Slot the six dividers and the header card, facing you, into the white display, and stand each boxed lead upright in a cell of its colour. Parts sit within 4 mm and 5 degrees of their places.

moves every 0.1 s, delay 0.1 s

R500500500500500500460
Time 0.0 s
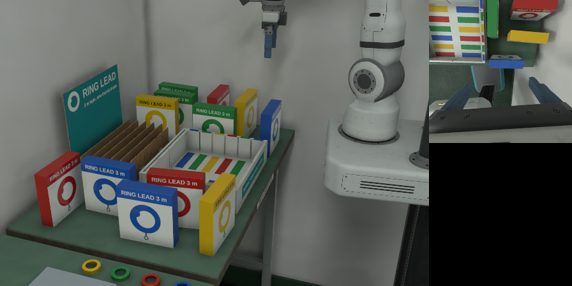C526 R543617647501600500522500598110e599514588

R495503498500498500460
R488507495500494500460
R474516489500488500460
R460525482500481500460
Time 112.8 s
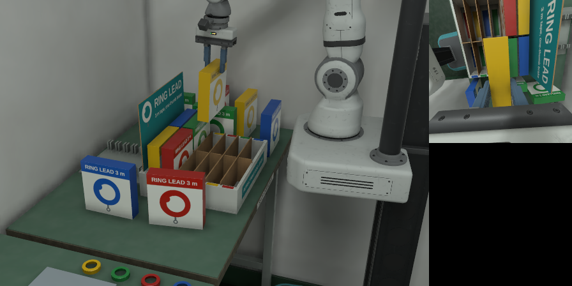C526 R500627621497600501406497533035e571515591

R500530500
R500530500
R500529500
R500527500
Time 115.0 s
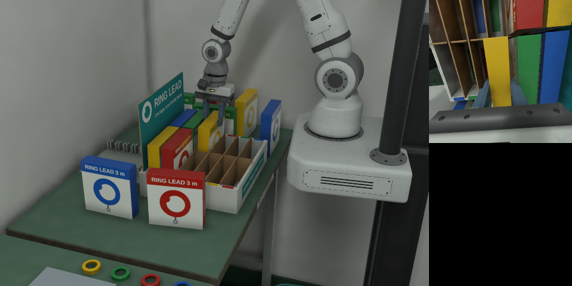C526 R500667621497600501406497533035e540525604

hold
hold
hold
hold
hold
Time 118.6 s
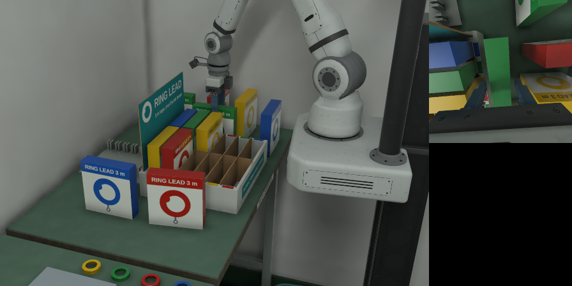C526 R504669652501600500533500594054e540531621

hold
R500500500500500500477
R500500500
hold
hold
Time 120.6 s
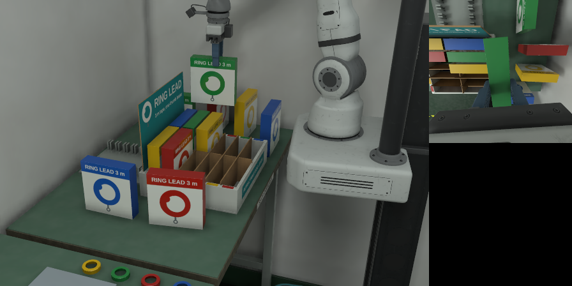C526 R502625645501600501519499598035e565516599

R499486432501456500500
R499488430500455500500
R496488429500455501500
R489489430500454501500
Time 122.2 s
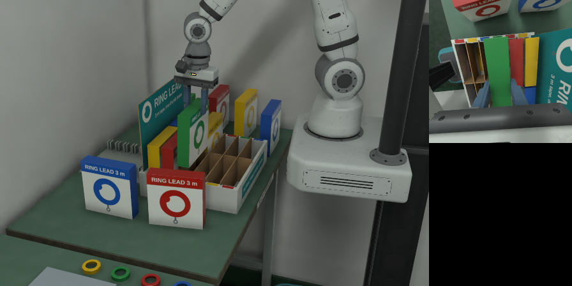C526 R487644585497600502406496533035e552519585

hold
R500499500
hold
hold
R499503501
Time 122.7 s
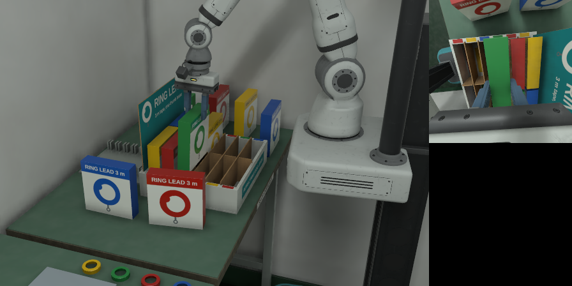C526 R488646585497600502406496533035e552519585

R499509501
R499518502
R499526501
R499532501
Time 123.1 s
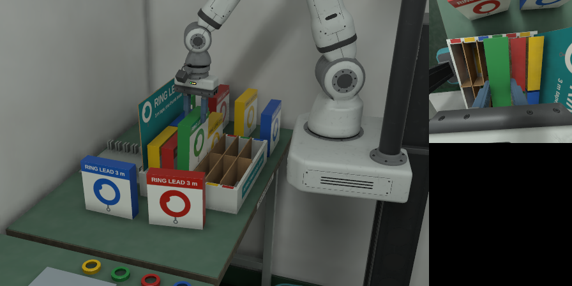C526 R487651586497600502406496533035e546521586

R499534500
R500531500
R501525500
R501516500
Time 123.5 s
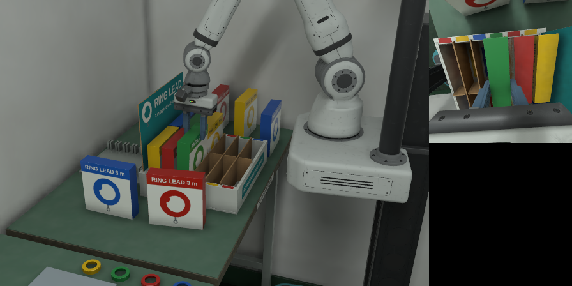C526 R487663586497600502406497533035e537525585

R501509500500500500510
R500503500500500500506
hold
hold
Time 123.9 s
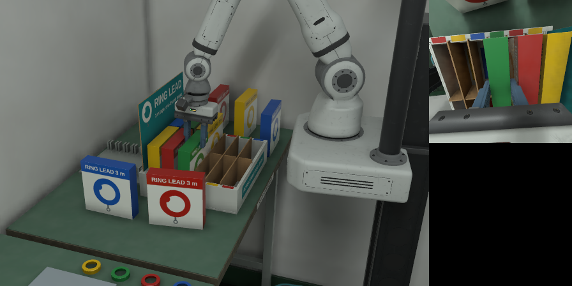C526 R487667586497600502406496533035e533527585

hold
hold
hold
hold
R501496500
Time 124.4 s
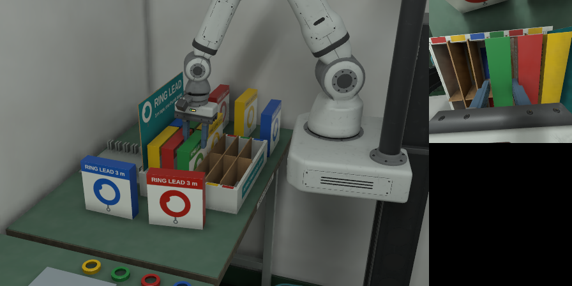C526 R487668586497600502406497533041e532527585

R501492500
R500484500
R500478500
R499473499
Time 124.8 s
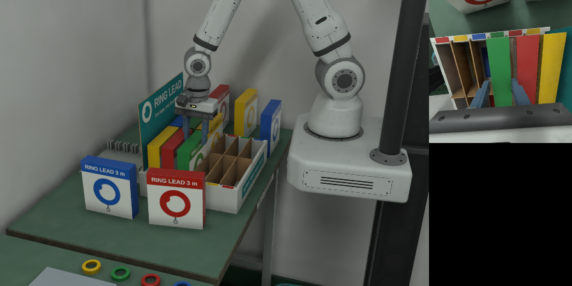C526 R487663586497600502406496533041e535526585

R499474496500503500513
R493480485500511500500
R486488472500521500500
R475497457499533499500
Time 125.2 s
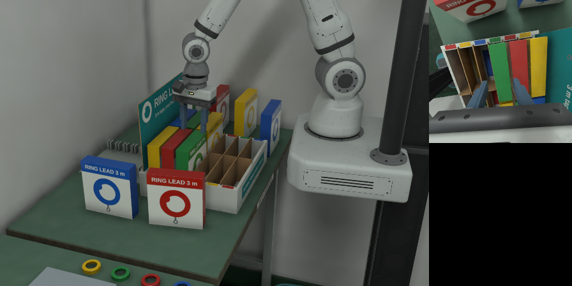C526 R485654582497600502409496542053e543522585

R467504448499542499500
R458508447499546499500
R451509452499547499500
R444509460498547500500
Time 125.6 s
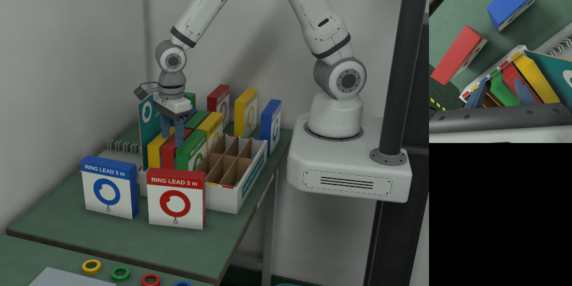C526 R470655564499600503446497584054e533527576

R439509468498547500500
R437509476498546501500
R439508483498543501500
R452506491499533501500
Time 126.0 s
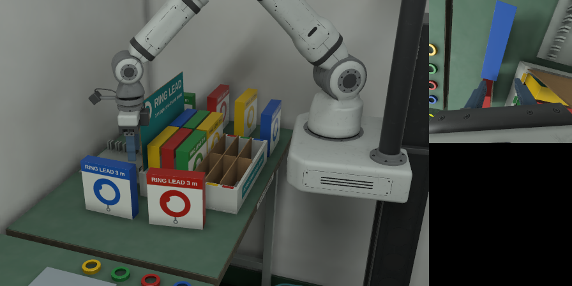C526 R442659552501600501514499599054e513544569

R468504497499522501500
R485502500499511501500
R495500501
R499500501500501500500
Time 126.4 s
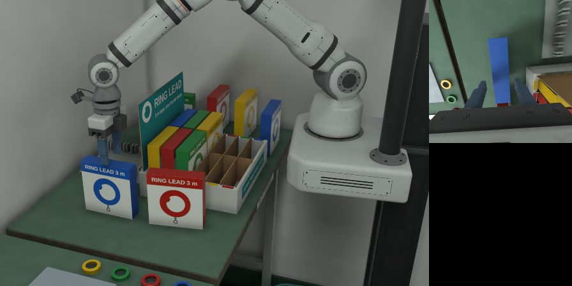C526 R434660552501600500534499594054e508550569

hold
hold
R501504500
R501510500
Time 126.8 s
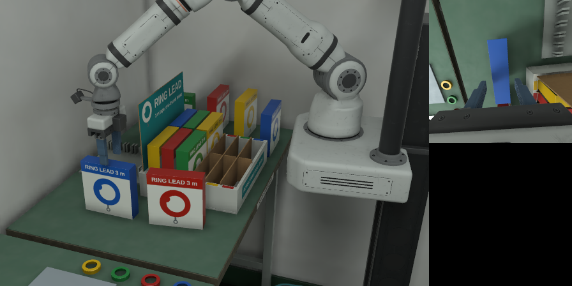C526 R434661552501600501535499594054e508550568

R500516500
R499518500
R500516500
R501511500
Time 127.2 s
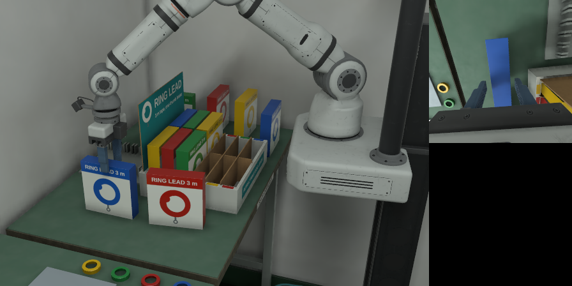C526 R434667552501600501535499594054e506553568

R500505500
hold
hold
R501500500500500500477
hold
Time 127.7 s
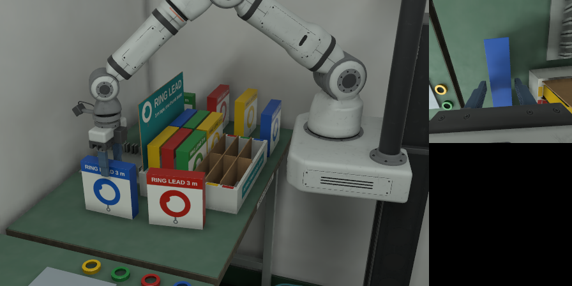C526 R434669552501600501535499594054e505554568

hold
hold
hold
hold
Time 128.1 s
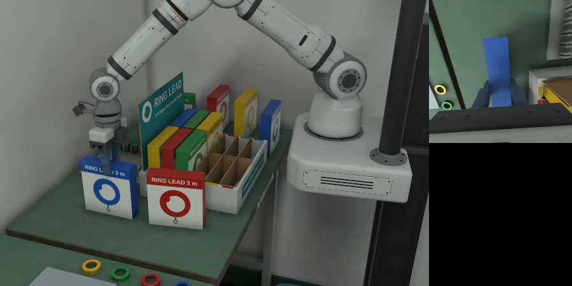C526 R434669552501600501535499594035e505554568

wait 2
R500491501500501500500
R501480501
R502462501500502501500
R504447501500503501500
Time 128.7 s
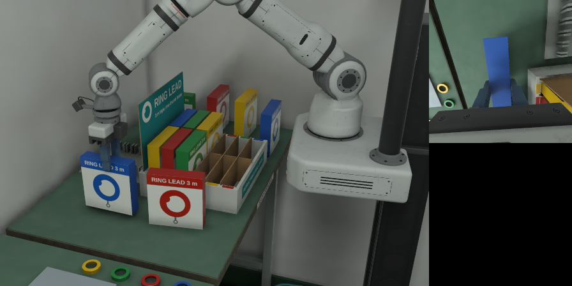C526 R434664552501600501536499593035e506552568

R505437501500504500500
R507435502500505500500
R510438502500507500500
R515444502499511500500
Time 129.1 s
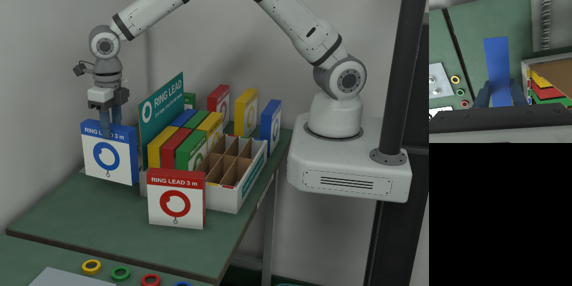C526 R436640552500600501541499591035e515542570

R529459499499520500500
R543475496499531501500
R555489490500540501500
R561495486499545501500
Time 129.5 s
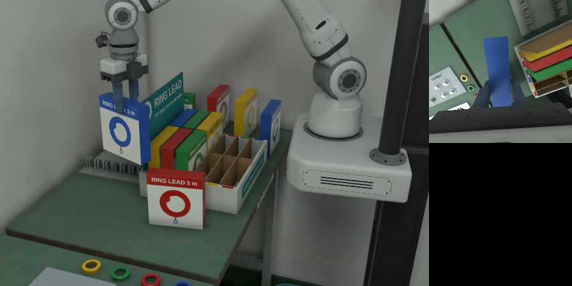C526 R449626551499600500569501573035e529531572

R563499485499547500500
R564499487499547501500
R563499497500547501500
R561499510500546501500
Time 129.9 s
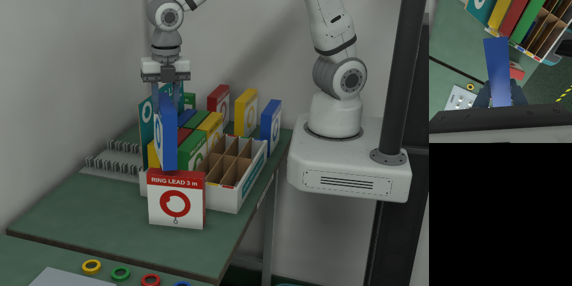C526 R474626544497600500599503517035e548521573

R549501530500539500500
R536504546500528500500
R521515553500515500500
R511526551
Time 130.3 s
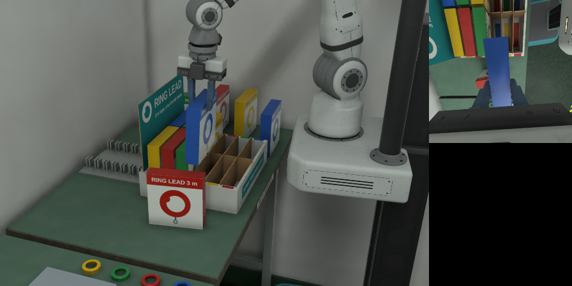C526 R494628559496600501595504468035e567515581

R503537545
R499541539
R499535529
R499523519
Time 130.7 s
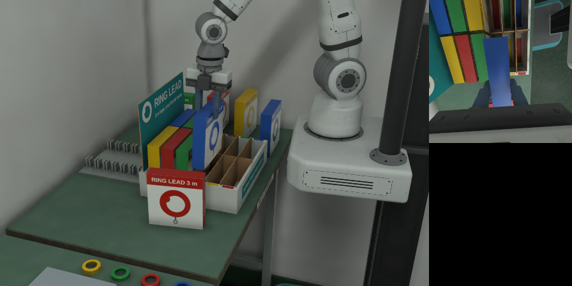C526 R496641573497600501594504467035e563516582

R499510509
hold
R500500500
hold
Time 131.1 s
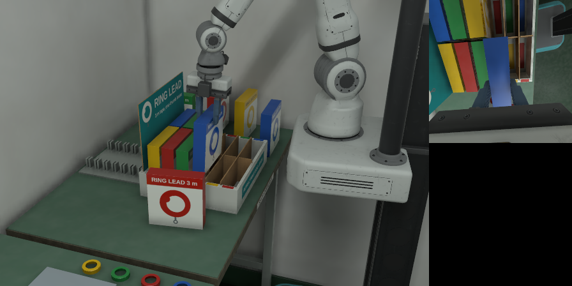C526 R496646577497600502594504467035e558517583

hold
R499504501500501500500
R500510501
R500519501500501500500
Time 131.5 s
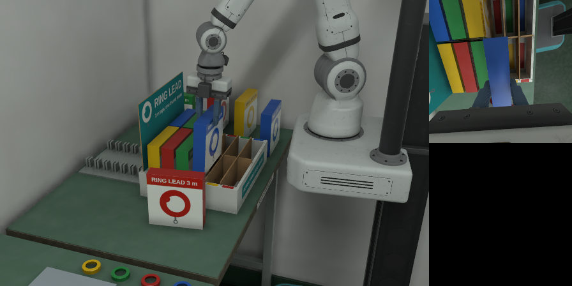C526 R496648577496600502594504467035e556518583

R499526500
R499532500
R500534500
R501531501
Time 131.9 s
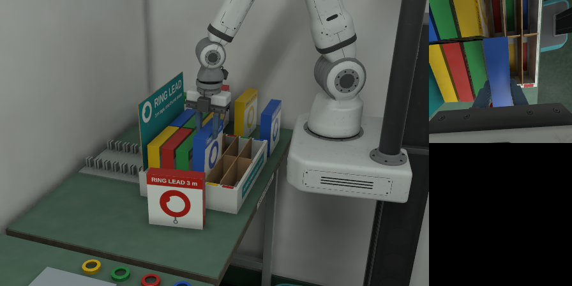C526 R496660577497600502594504466035e545522581

R500525501
R500516501
R500509501500500500510
R500503500500500500506
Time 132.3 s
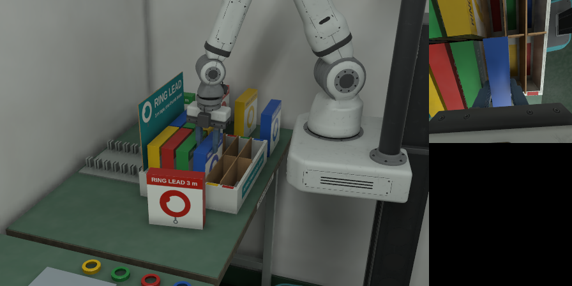C526 R496668577497600502594504467035e537525581

R501501500
hold
hold
hold
R500494500
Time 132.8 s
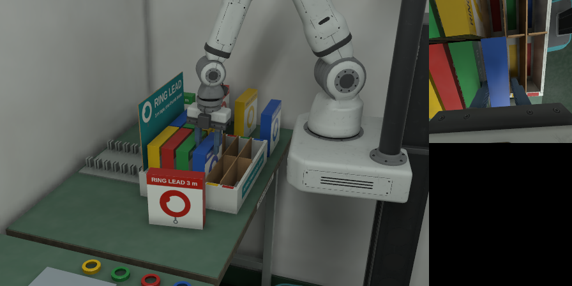C526 R496668577497600502594504467041e537525581

R500487500
R500476500
R500469502500500500513
R500467510
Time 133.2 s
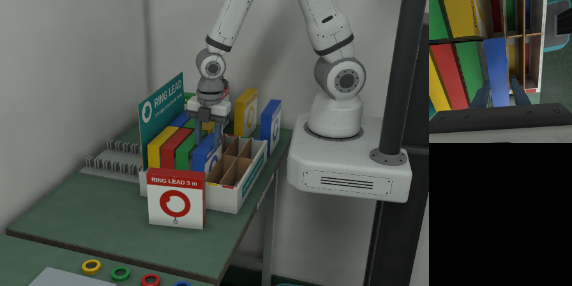C526 R496660577497600502594504466041e545522582

R501471522
R501480539
R501488553
R501494561500500499500
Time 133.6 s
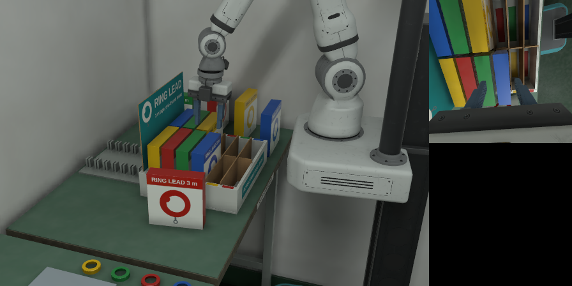C526 R497651591497600501594504466054e554518587

R501498564
R501501565
R501504566501500499500
R500506566
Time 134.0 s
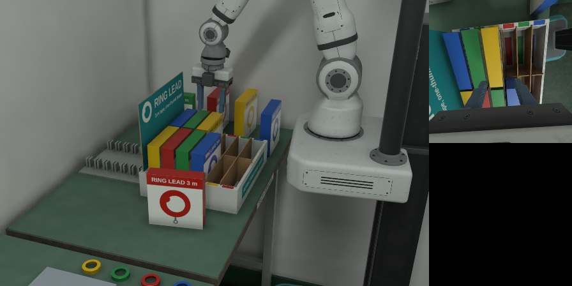C526 R499651616498600500594503467054e553519597

R500508566501500499500
R501509566
R501510566500500499500
R501510565
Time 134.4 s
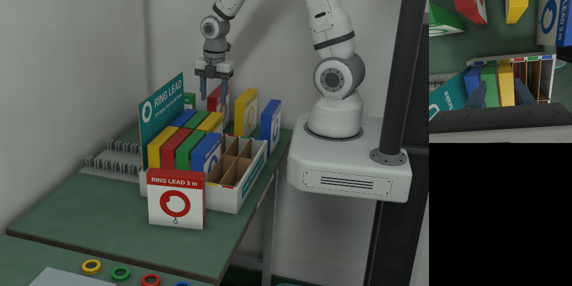C526 R500654642499600500594501466054e549523609

R501510565
R501509565501500499500
R501509565
R500510564
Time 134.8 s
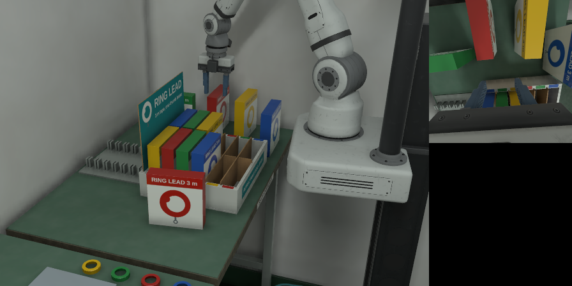C526 R502657667500600499594500466054e545529624

R501509559501499499500
R501507545
R500504529
R499502514
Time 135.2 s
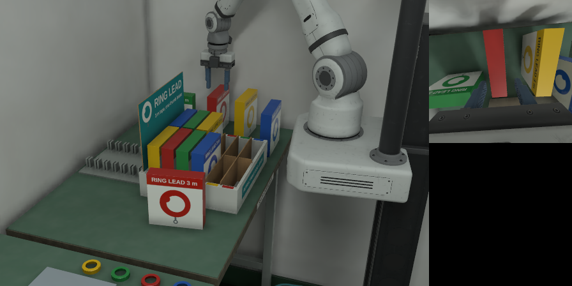C526 R503660685500600500594499467054e544535634

hold
hold
hold
R501505500
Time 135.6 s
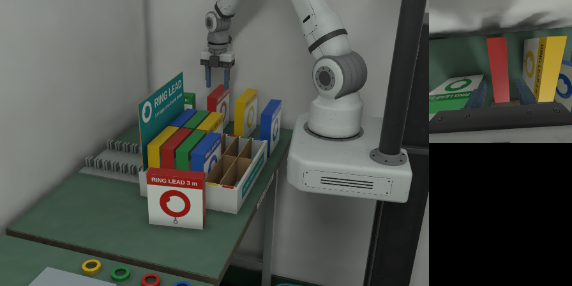C526 R503660687500600500595500467054e543536636

R501511501
R501517501
R500518501
R501516500
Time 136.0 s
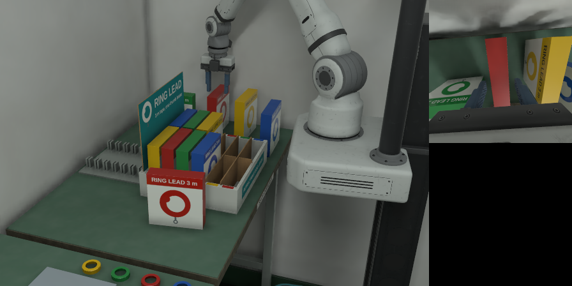C526 R503665688500600500595500467054e542538637

R501510501
R500505500
hold
hold
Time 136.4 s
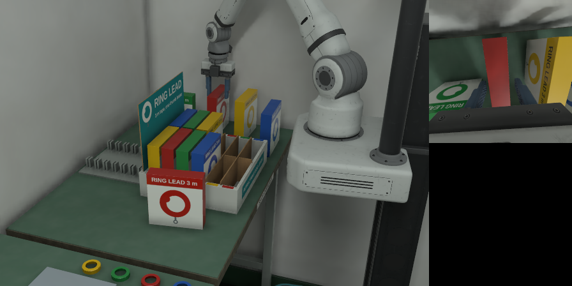C526 R503669688500600500595500467054e541541640

R500500500500500500477
hold
hold
hold
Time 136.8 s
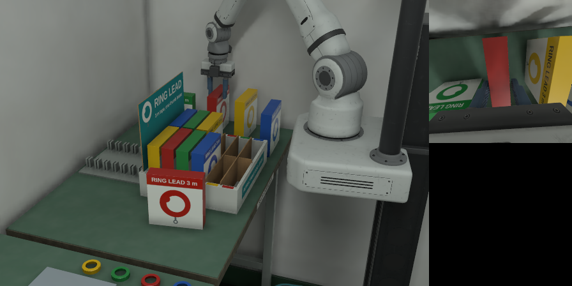C526 R503669688500600500595500467036e540541640

hold
R501499500
hold
hold
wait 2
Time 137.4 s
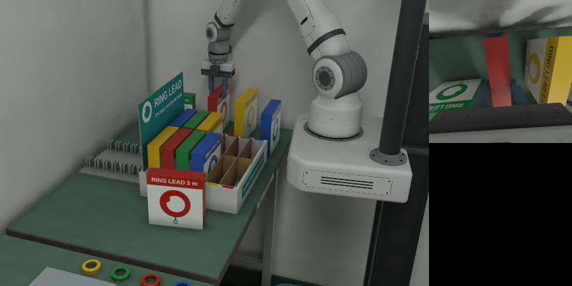C526 R503669688500600500595500467035e541541640

hold
hold
hold
R500498500
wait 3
R500491500
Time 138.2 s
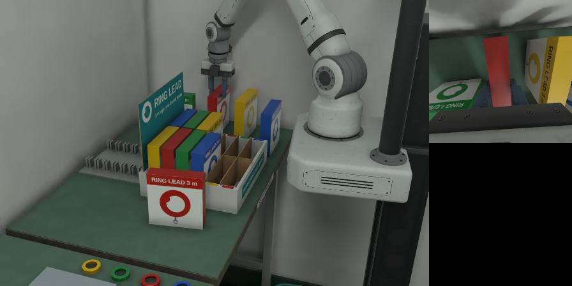C526 R503668688500600500595500467035e541540639

R500480499
R501462493
R503448486
R506439477
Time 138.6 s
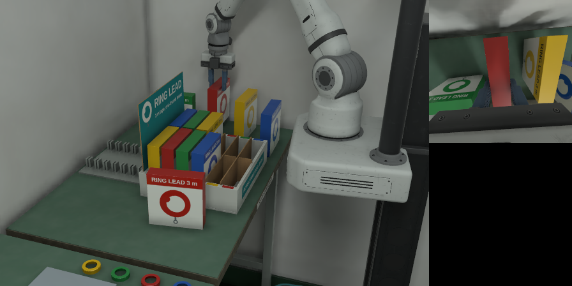C526 R503656685500600500594500467035e545533632

R510438471
R513441467500500501500
R516445464
R521456459
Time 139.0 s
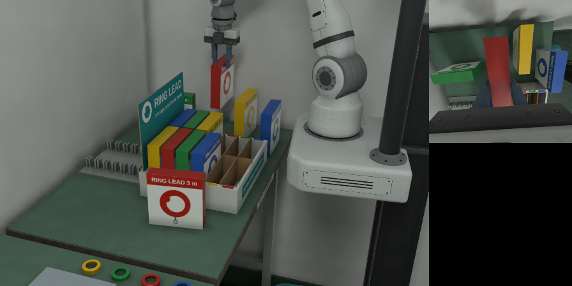C526 R507635674499600501594501467035e554524619

R526470452
R530485445500500501500
R530496440
R524505436
